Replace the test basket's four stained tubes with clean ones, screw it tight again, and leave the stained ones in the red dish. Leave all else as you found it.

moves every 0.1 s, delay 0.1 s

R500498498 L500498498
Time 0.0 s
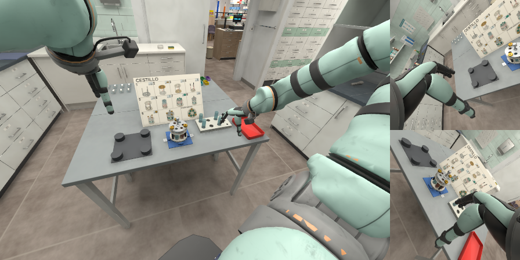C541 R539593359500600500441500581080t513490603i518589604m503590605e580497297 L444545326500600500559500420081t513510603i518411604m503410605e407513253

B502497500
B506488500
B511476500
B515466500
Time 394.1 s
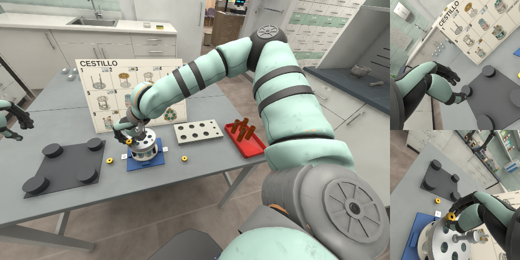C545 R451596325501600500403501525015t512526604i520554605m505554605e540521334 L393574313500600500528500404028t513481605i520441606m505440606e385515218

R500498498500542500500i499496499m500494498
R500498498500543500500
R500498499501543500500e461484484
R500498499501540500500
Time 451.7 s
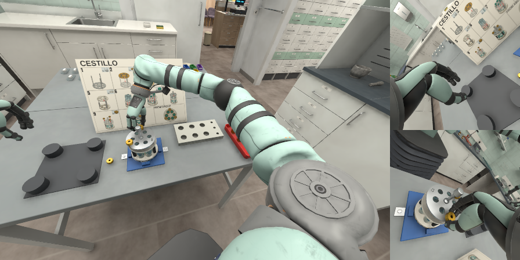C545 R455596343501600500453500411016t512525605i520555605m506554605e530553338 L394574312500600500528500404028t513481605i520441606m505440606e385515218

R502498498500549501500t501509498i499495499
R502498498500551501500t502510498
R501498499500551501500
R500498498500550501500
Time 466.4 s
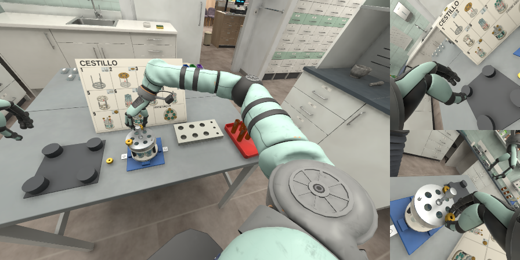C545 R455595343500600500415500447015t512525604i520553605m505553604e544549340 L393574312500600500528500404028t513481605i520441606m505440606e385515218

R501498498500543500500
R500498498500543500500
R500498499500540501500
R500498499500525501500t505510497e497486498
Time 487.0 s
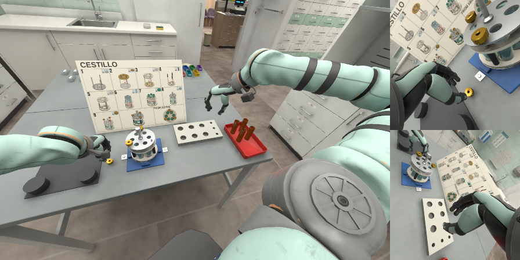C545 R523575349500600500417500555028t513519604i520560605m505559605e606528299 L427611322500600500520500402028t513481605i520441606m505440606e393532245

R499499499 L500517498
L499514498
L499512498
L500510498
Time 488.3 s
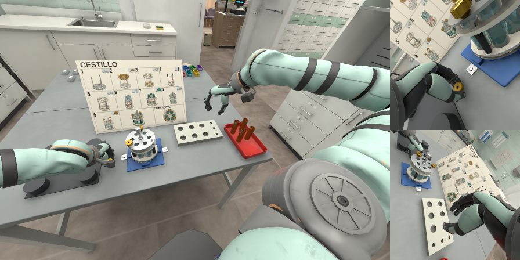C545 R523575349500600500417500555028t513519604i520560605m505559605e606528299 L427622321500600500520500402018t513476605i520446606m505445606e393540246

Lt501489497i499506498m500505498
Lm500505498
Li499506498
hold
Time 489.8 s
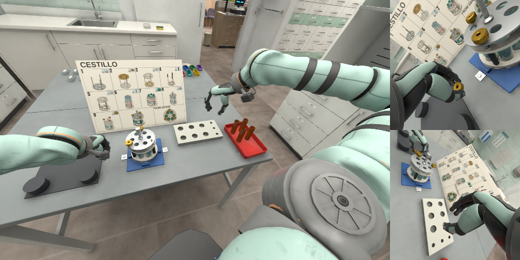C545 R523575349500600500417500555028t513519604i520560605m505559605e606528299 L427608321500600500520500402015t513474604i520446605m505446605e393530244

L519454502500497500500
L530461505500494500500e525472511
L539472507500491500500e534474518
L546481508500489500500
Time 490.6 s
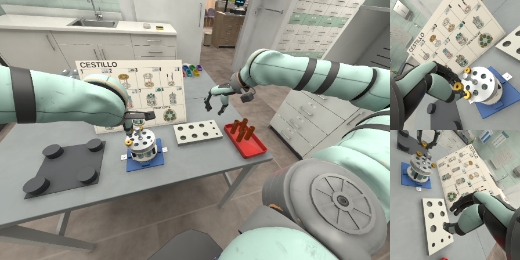C545 R523575349500600500417500555028t513519604i520560605m505559605e606528299 L456583326500600500540500409015t513474604i520446605m505446605e419509254

L528504506501493500500
L511515505501495500500
L499519503
L494518501
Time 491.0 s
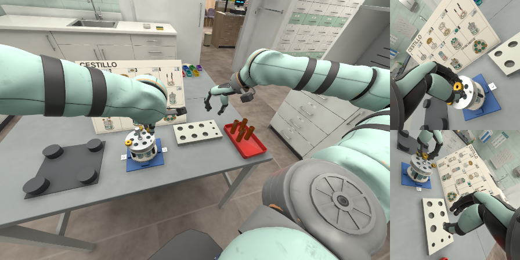C545 R523575349500600500417500555028t513519604i520560605m505559605e605528300 L469585330500600500551500414015t513474604i520446605m505446605e432511260

L495516500
L498513499
L500507498
hold
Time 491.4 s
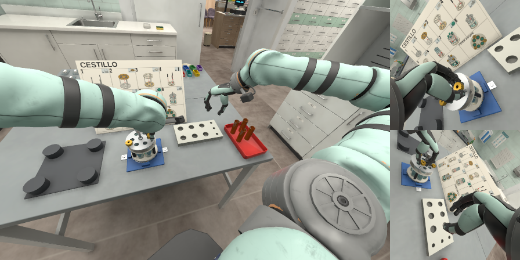C545 R523575349500600500417500555028t513519604i520560605m505559605e606528299 L467593331500600500551500414015t513474604i520446605m505446605e433515262

hold
hold
hold
L500499498t500490497i500505499
L500500498
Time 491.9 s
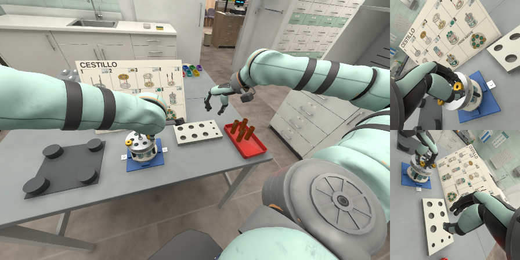C545 R523575349500600500417500555028t513519604i520560605m505559605e606528299 L467594331500600500551500414015t513474604i520446605m505446605e432515262

L500501499
L500501499
L500500498
L500500498
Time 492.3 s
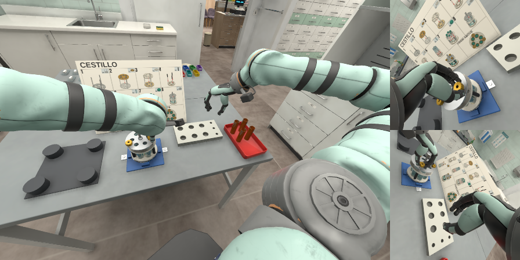C545 R523575349500600500417500555028t513519604i520560605m505559605e606528299 L467595331500600500551500414015t513474604i520446605m505446605e432516262

L500500499
L500500499
hold
hold
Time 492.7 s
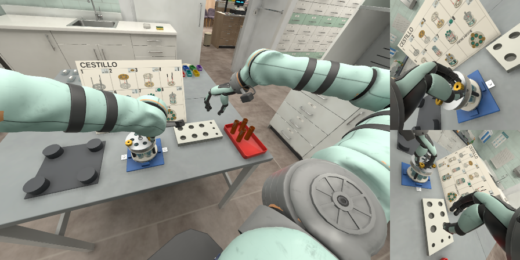C545 R523575349500600500417500555028t513519604i520560605m505559605e606528299 L468595331500600500551500414015t513474604i520447605m505446605e433516263

hold
L499499498
L499500498
hold
L500500499500503500500
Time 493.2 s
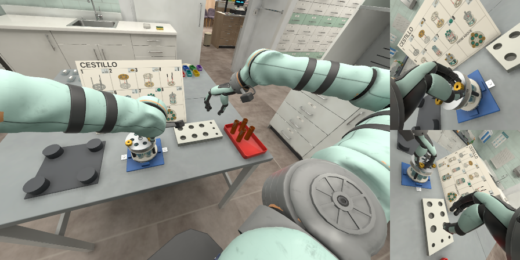C545 R523575349500600500417500555028t513519604i520560605m505559605e606528299 L467596330500600500551500414015t513474604i520447605m505446605e432517263

L500500499500520500500
L499499499500539500500t502490497
L498498498500547499500e456518490
L498499498500548499500
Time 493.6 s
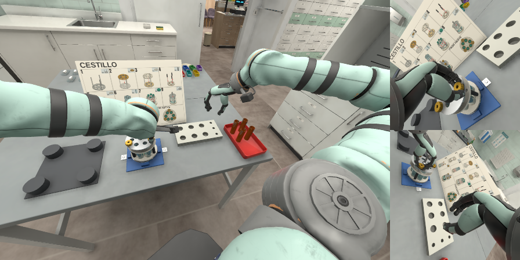C545 R523575349500600500417500555028t513519604i520560605m505559605e605528300 L467596331499600499523500403015t513474604i520447605m505446605e423520261

L499499499500548499500
L500498499500549499500
L500498499501549499500
L499498499501548499500
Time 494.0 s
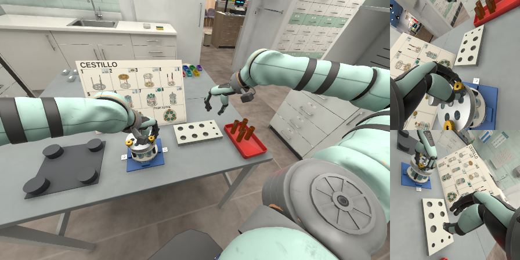C545 R523575349500600500417500555028t513519604i520560605m505559605e606528299 L467596331499600499452499412015t514474604i521446605m505447605e409532258

L499498499500548499500
L500499499500546499500
L501499498500529499500t498490497
L501498498500510499500
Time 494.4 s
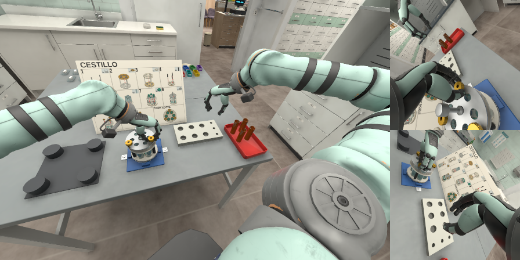C545 R523575349500600500417500555028t513519604i520560605m505559605e606528299 L467596331499600500406500465015t515474604i521446605m505447605e410550261

L500498498
hold
Lt499493498i499505499m500503499
Lt500498500i500502500m500501500
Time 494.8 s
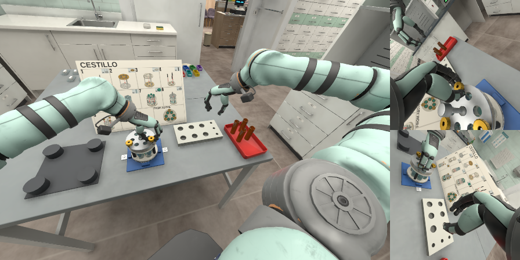C545 R523575349500600500417500555028t513519604i520560605m505559605e606528299 L467596331500600500404500474015t514473604i521446605m505446605e412551262

L500498498500495500500t500501500i500499500m500499500
L500498498500477501500t500501500i500498500
L500498498500459501500t500501500i500498500m500498500e483471489
L500498498501451500500t501501500
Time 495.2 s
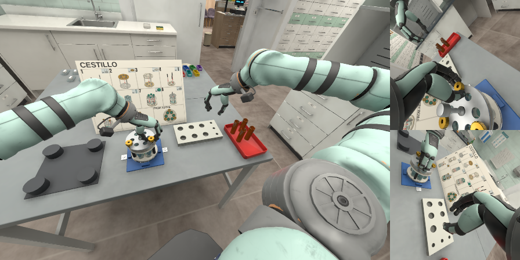C545 R523575349500600500417500555028t513519604i520560605m505559605e606528299 L467596331499600500409499459018t513476604i521444606m505445605e409549260

L500498498501450499500i500499500
L501498498500451499500
L501498498500452500500t500501500
L501498499501451500500
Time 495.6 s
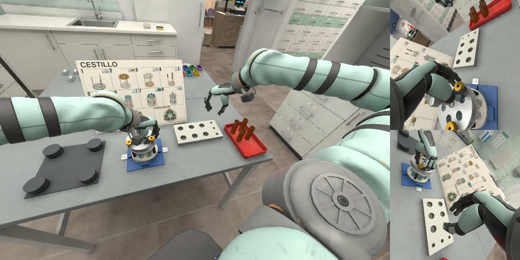C545 R523575349500600500417500555028t513519604i520560605m505559605e606528299 L468596331500600499461499408021t514476604i521443606m505444605e411528258

L500498499501449501500t499501500e546474510
L500498499500449501500
L500497499500451501500e547493511
L501497498500468501500e528502508
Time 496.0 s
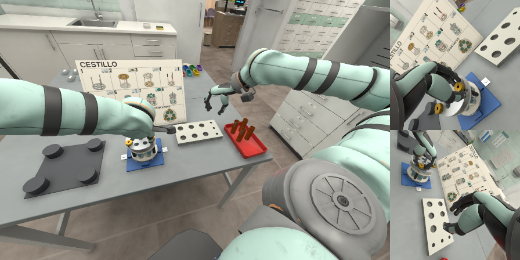C545 R523575349500600500417500555028t513519604i520560605m505559605e606528299 L468596331501600500535499406022t514478605i521443606m505444605e429516261

hold
L499499498500498501500i499500500
hold
hold
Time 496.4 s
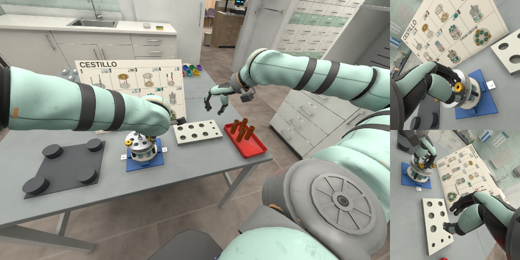C545 R523575349500600500417500555028t513519604i520560605m505559605e606528299 L467596330500600500560500420022t513478605i521443606m505444605e436516263

hold
hold
L501499499
hold
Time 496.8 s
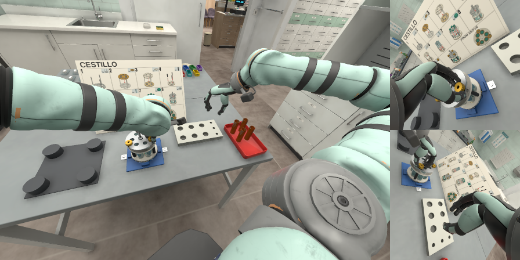C545 R523575349500600500417500555028t513519604i520560605m505559605e606528299 L467596330500600500560500420022t513478605i520443606m505444605e436516263

Lm500499500
L500498498
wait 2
Lt500495500i500506500m500505500
hold
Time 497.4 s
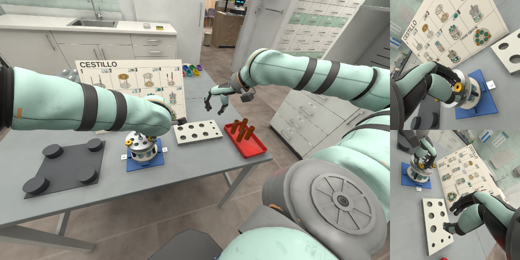C545 R523575349500600500417500555028t513519604i520560605m505559605e606528299 L468596330500600500560500420022t513478605i520443606m505443605e436516263

L500499499500501500500m500505500
L500499499500505500500t500496499i500502499m500500499
L500499498500522500500t500492497i499503498m500502498
L500499498500540500500t500489496i499504498m500503498
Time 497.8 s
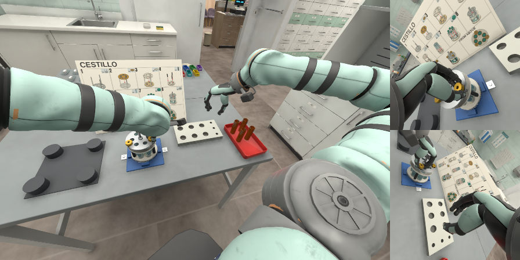C545 R523575349500600500417500555028t513519604i520560605m505559605e606528299 L468596331500600500553500415017t513475605i520447606m505445605e435516263

L498499498500549499500t500491498
L498498498500551499500t500491497m500505498
L498498499501551499500
L498498499501551499500
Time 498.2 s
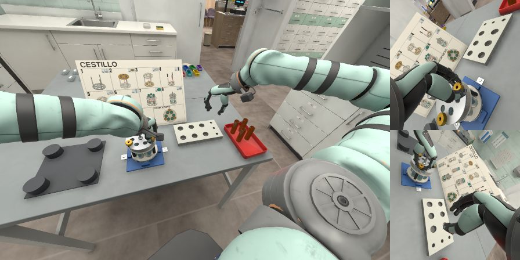C545 R523574349500600500417500555028t513519604i520560605m505559605e606528299 L468596330499600499483499401015t514474604i520447605m506446605e416523259

L499498499500551500500
L499498500500551500500
L499499500500552499500
L499499499500548498500
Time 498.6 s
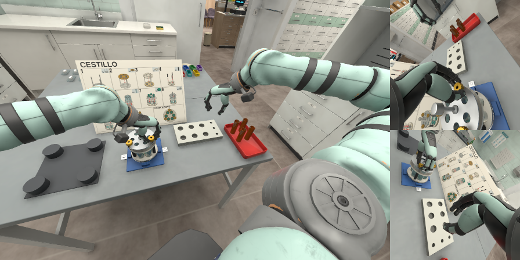C545 R523574349500600500417500555028t513519604i520560605m505559605e606528299 L468596331498600500419498441015t515474604i520447605m506446604e407541258

L500498499500530498500
L501498498500511499500
Lt498491498i499505499m500503499
L500498498
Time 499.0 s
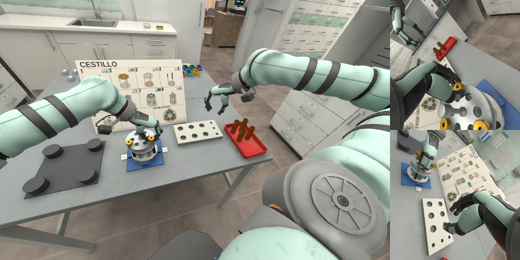C545 R523575349500600500417500555028t513519604i520560605m505559605e606528299 L468596330500600500403500474015t515474604i520447605m506446604e412551262

Lt498493498i500504499
L500498499500499500500t500498499i500501499m500501499
L500498499500495500500t501501500i500499500m500499500
L500498498500477500500t501501500i500498500
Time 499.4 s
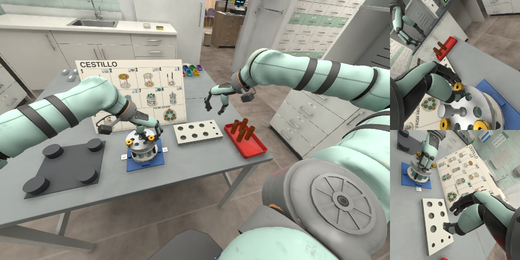C545 R523575349500600500417500555028t513519604i520560605m505559605e606528299 L468596331500600500404500472017t514475604i520446605m506446604e412551262

L499498498500459501500m500499500e482470488
L500498498501451500500
L501498498501450500500
L501498497500450499500
